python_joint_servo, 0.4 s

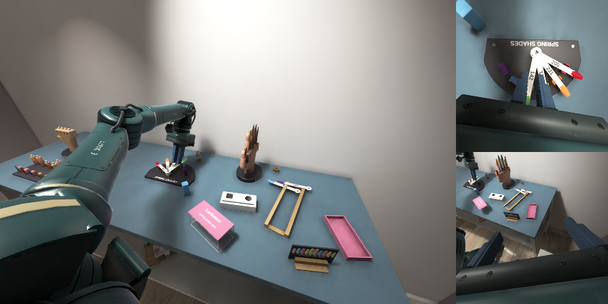R joints 100 105 -45 130 -46 75 -11, 285 -283 355, 60 57 -56, 74 -66 12, 110. L joints 100 51 -120 39 -73 104 169, 454 552 55, -41 -3 -91, -8 100 0, 15. Torso joints 268. Base. Head 35 31. Camera 103 52 439, 70 49 -51, 57 -82 0
right.servo_j([1.746, 1.829, -0.780, 2.276, -0.805, 1.302, -0.190])
right.gripper.move(0.110)
left.servo_j([1.737, 0.893, -2.102, 0.679, -1.275, 1.817, 2.942])
left.gripper.move(0.015)
torso.move(0.268)
base.move(0.000, 0.000, 0.000)
head.move(0.610, 0.538)

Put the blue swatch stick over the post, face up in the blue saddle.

right.servo_j([1.747, 1.831, -0.782, 2.277, -0.805, 1.300, -0.192])
left.servo_j([1.919, 0.973, -2.134, 1.035, -1.424, 1.826, 2.749])
left.gripper.move(0.022)
